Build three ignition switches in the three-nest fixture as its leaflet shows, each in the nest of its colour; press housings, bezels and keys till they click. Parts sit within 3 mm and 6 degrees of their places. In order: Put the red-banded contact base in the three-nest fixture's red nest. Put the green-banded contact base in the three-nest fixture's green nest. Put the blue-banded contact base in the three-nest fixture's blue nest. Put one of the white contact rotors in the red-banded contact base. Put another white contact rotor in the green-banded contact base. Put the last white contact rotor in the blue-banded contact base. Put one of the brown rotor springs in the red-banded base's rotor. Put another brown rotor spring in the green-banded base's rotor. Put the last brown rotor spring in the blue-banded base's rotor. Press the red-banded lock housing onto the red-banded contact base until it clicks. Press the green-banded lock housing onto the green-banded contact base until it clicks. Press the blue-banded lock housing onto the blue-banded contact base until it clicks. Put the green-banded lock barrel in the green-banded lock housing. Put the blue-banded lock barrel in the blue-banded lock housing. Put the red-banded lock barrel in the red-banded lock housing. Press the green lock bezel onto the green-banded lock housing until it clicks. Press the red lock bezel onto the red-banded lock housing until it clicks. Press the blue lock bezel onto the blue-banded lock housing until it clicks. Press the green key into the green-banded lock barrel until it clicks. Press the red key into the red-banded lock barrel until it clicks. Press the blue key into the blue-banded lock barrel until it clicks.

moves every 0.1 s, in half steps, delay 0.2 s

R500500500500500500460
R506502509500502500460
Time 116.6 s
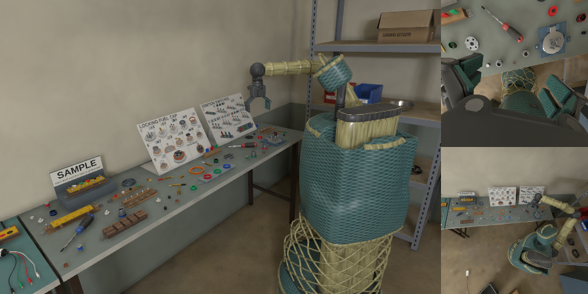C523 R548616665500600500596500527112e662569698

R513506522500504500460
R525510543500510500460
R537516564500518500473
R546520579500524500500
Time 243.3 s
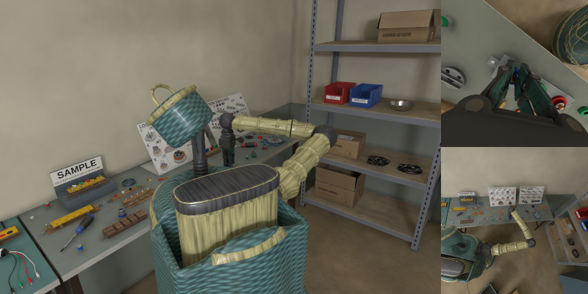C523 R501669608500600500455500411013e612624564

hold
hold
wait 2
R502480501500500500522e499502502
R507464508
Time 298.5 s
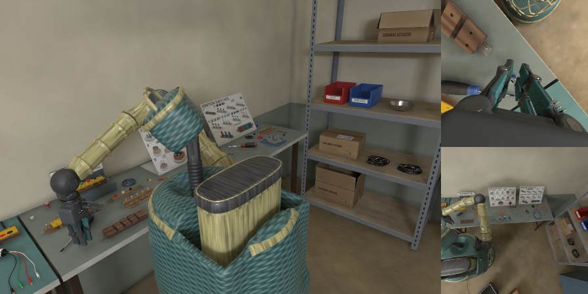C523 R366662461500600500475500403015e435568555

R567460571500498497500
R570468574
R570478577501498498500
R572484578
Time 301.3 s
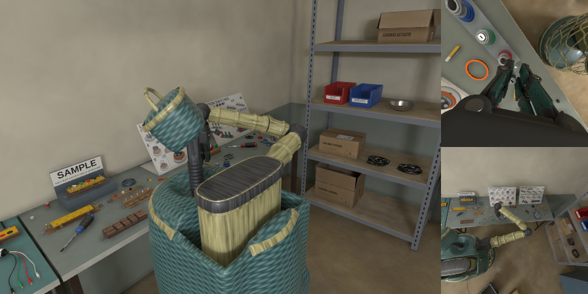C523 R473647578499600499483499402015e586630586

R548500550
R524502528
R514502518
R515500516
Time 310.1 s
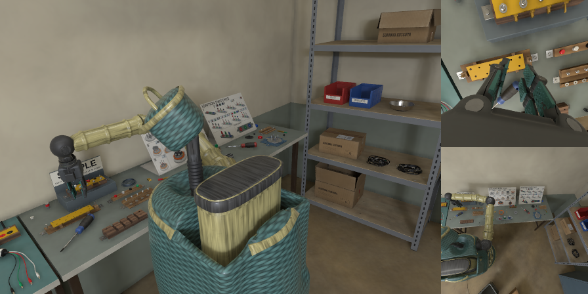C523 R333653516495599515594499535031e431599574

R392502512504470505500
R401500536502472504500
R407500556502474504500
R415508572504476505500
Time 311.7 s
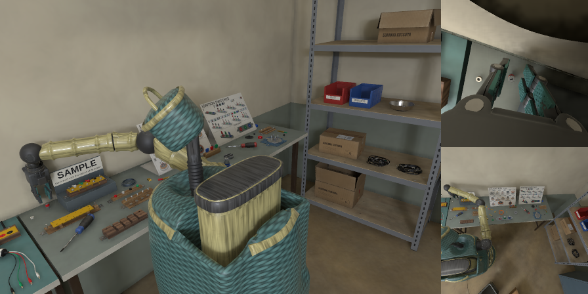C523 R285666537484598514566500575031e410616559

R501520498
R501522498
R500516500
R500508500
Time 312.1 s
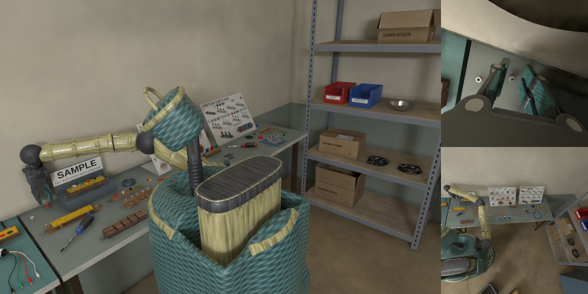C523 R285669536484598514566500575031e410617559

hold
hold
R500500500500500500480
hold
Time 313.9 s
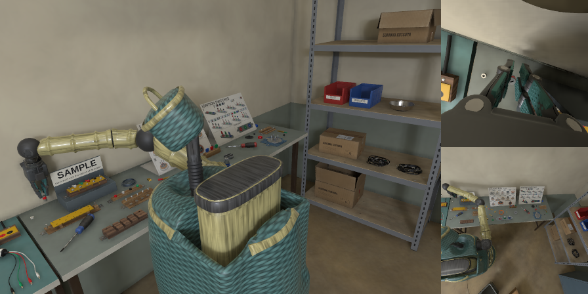C523 R286655535484598514568500573015e411608557

R587482462498508499500
R601500485497508498500
R606500504497508498500
R609498518500508497500
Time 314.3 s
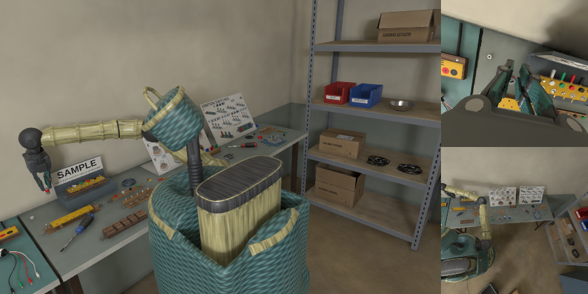C523 R303646527485598516572500569015e422602568

R607500527500510497500
R603502531498510496500
R604502534498510496500e585502557
R604500537498510499500e588504555
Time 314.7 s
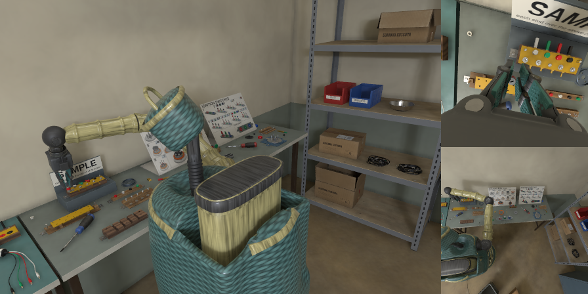C523 R326646531486598517576500565015e440599581

R605500540498512499500e590502549
R605500540500512497500e591502545
R603500539500510497500
R602500537500510497500
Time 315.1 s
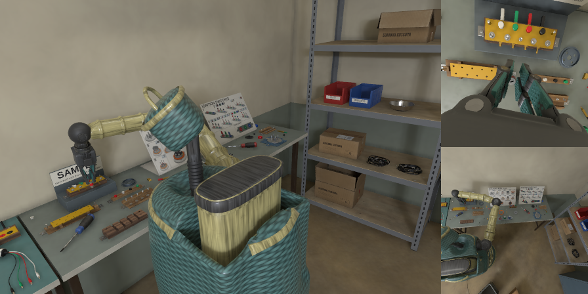C523 R346646538486598517581501559015e455600590

R600502539500512497500
R602502540500512497500e597510530
R605500540500512497500e600518529
R603500539498512499500e602516523
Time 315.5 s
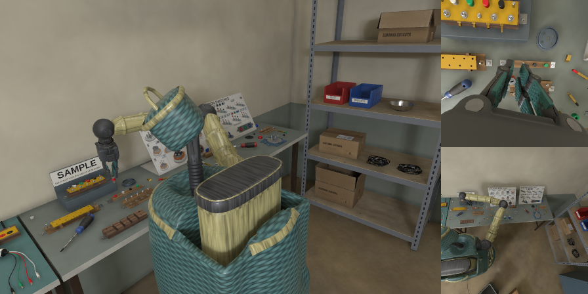C523 R371646548489598518586500551015e482601600

R600500539498512499500
R603500539500510497500
R603502539500510497500
R602502540500512497500e608524505
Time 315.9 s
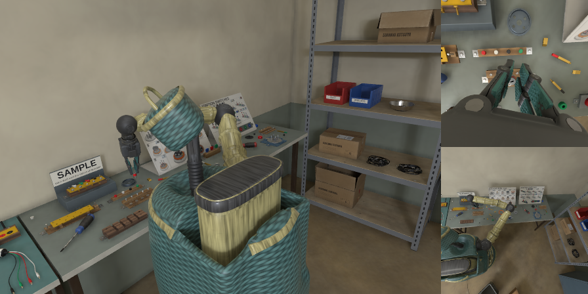C523 R391646555490598519589501545015e500603604

R600500539500510497500e609530501
R602500537500510497500e611530495
R603500539500510497500e614532490
R603500539501510498500e613534484
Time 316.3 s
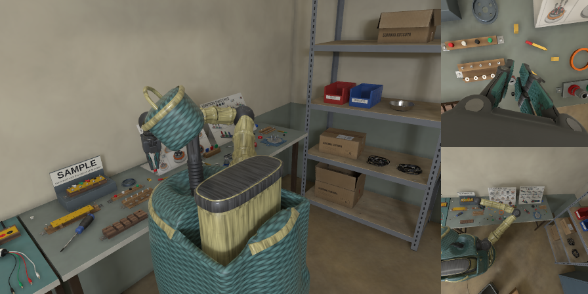C523 R416646565492598519593500537015e530610605

R602502537500510500500
R602502537500508497500
R602502540500508497500
R602504540501508498500
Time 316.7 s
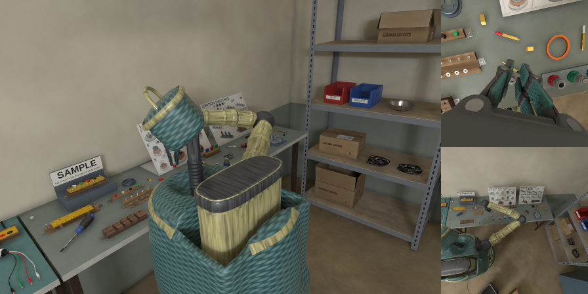C523 R436646573493598520595501531015e550616601

R602506537501508498500
R591514532
R576518529498504499500
R553520522
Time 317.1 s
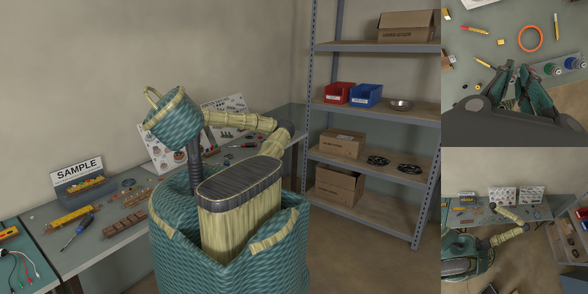C523 R461647582494598521597501525015e578628591

R535522513501502498500
R516520505501502498500
R504516501
R500508500
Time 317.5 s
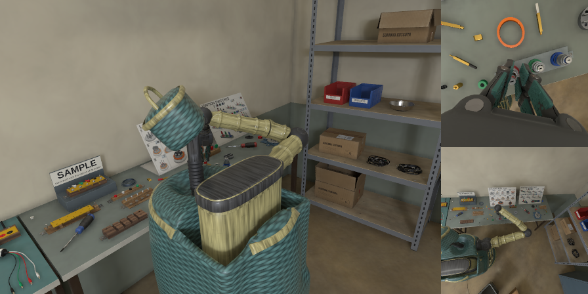C523 R471652587495598520597500523015e587634585

hold
hold
hold
R498500499
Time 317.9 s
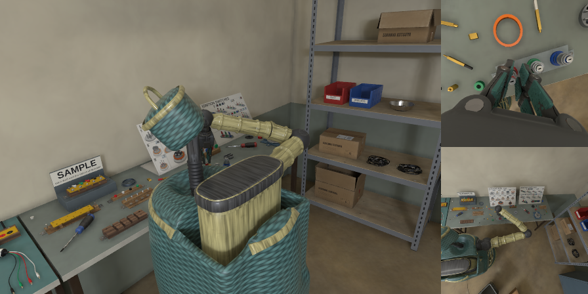C523 R472653587495598520597500523015e588635585

R497504498500502500500
R497506498500504500500
R498508496
R500510497
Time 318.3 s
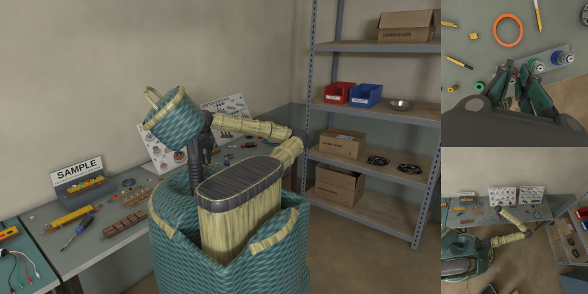C523 R471654586495598520598500522015e587635585

R500510500
R500510500
R500510497
R500510497
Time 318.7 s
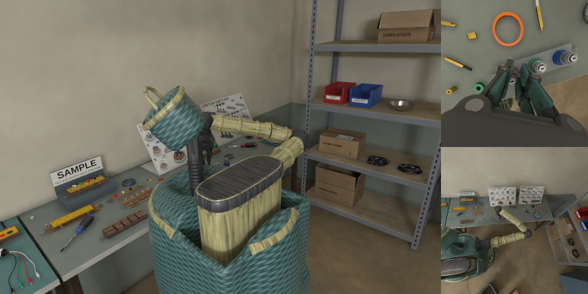C523 R471656586495598520598500521015e588635585

R500510500
R500510500
R498510499
R498510499
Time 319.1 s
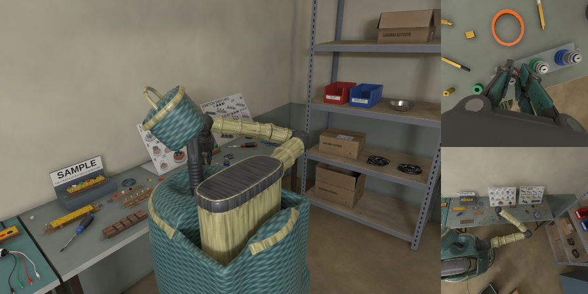C523 R471659586495598520598500521015e588636585

hold
hold
hold
R498500499500500500513
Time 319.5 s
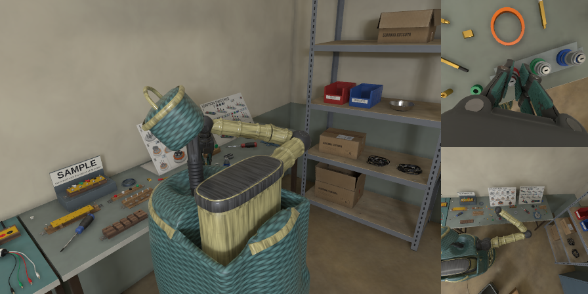C523 R471661586495598520598500521015e589637584

hold
hold
R501498498
hold
hold
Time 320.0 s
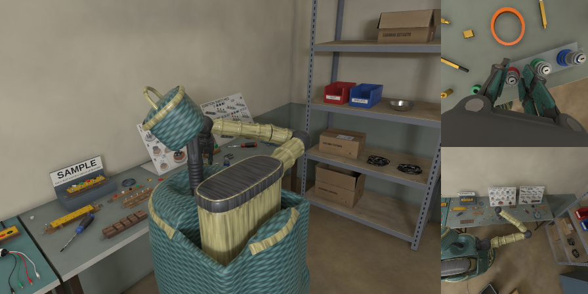C523 R471661586495598520598500521028e589637584

hold
R498488499
R498478499
R498466499
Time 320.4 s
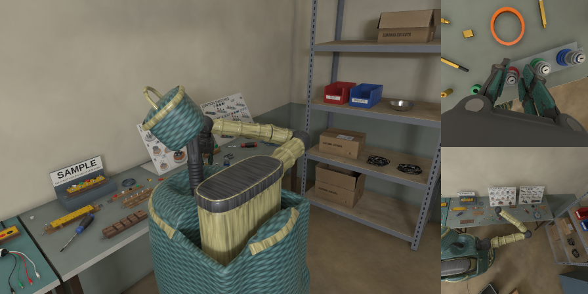C523 R471660586495598520598500521028e589637584

R500462500
R500466500
R500474500
R500486500
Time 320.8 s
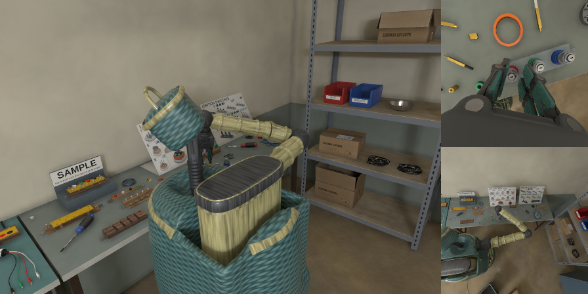C523 R471652586495598520598500521028e587634585

hold
hold
B500500501
B500500504
B500500510
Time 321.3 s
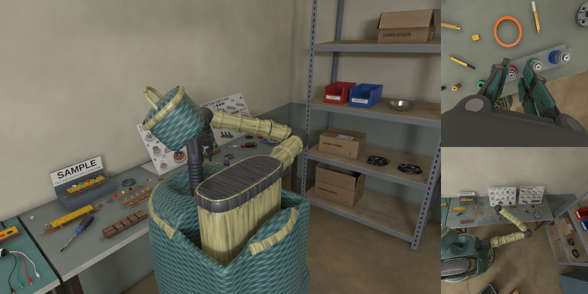C523 R471650586495598520598500521028e586634586

B500500518
B500500525
B500500532
B500500539
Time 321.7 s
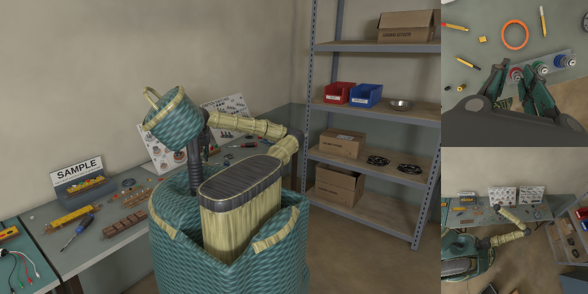C523 R463651586494598520596500526028e578634591

R497498498 B500500545
B500500551
B500500557
R498500499 B500500561
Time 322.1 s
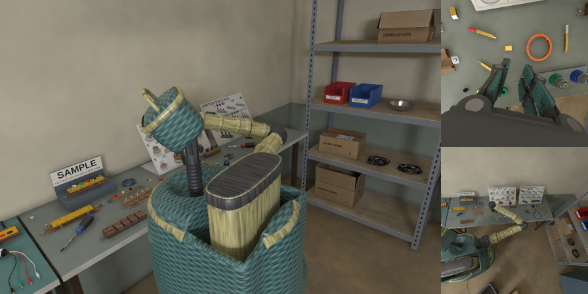C523 R442650581492598519592500539028e555633602

B500500567
B500500571
B500500574
B500500577
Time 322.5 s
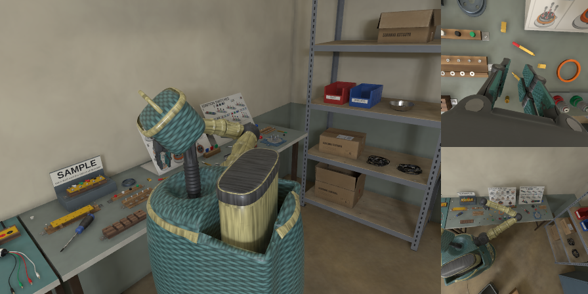C523 R412650570488598517582500557028e519633613

B500500580
B500500581
R500498497 B500500582
B500500582
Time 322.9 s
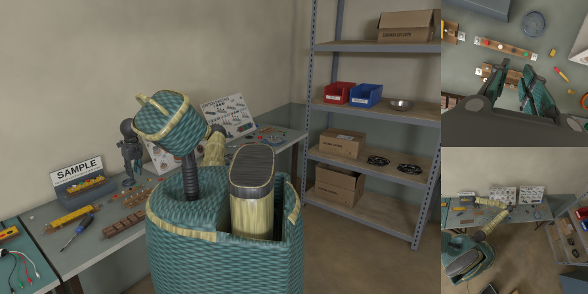C523 R380650548484598513566500575028e473633616

B500500581
B500500581
B500500579
B500500577
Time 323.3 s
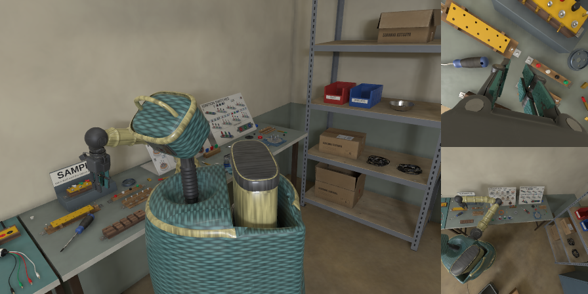C523 R356650522482598510548500588028e437633611

B500500575
B500500570
B500500566
B500500561
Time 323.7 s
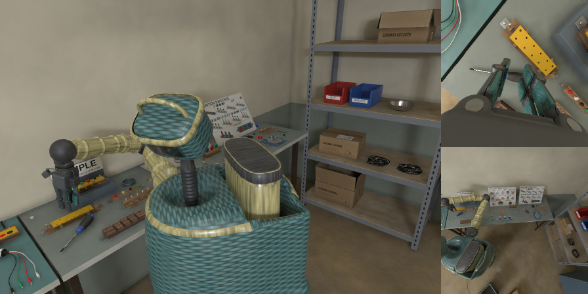C523 R338650490480598505526500597028e395633594

B500500556
R502500501 B500500551
B500500545
B500500539
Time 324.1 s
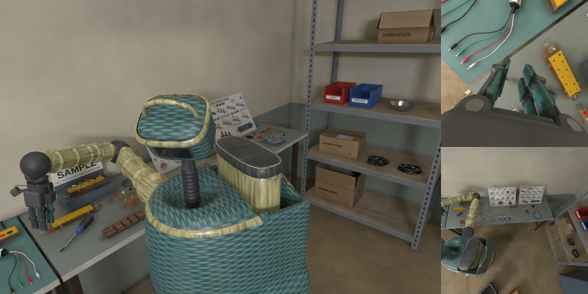C523 R329650462480598501508500600028e365633574

B500500532
R502498501 B500500525
B500500517
R502500501 B500500510
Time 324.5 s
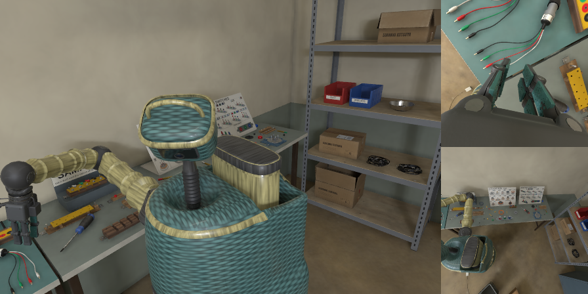C523 R326650443479598499496500600028e347633557

R502500501
B496500500
B490500500
B483500500
